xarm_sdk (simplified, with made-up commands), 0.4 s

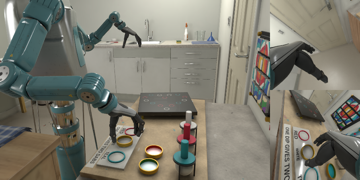R 287 -488 62, 0 0 -100, 95 33 0, 70, tips 15 4 124, 21 89 125, 4 90 126. L 454 338 269, 0 0 -100, -100 0 0, 96, tips 15 12 123, 21 -106 124, 4 -106 125. Base. Camera 223 -1107 432, 16 94 -32, 98 -18 -4
right.set_servo_cartesian([286.9, -488.0, 61.8, 179.8, 0.1, 109.1])
right.set_gripper_position(624)
right.move_thumb(15.2, 3.7, 124.5)
right.move_index(21.3, 88.8, 125.4)
right.move_middle(3.9, 89.5, 125.5)
left.set_servo_cartesian([454.0, 337.6, 268.5, -180.0, 0.0, -90.0])
left.set_gripper_position(850)
left.move_thumb(15.1, 12.0, 123.1)
left.move_index(21.2, -105.7, 124.2)
left.move_middle(4.1, -106.2, 125.3)
base.move(0.0, 0.0, 0.0)

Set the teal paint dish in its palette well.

right.set_servo_cartesian([313.9, -562.1, 67.1, 179.8, 0.0, 104.0])
right.set_gripper_position(631)
right.move_thumb(15.3, 3.4, 124.5)
right.move_index(21.3, 89.4, 125.4)
right.move_middle(3.9, 90.2, 125.5)
left.set_servo_cartesian([454.1, 337.4, 268.5, -180.0, 0.0, -90.0])
base.move(0.0, 0.3, 0.0)
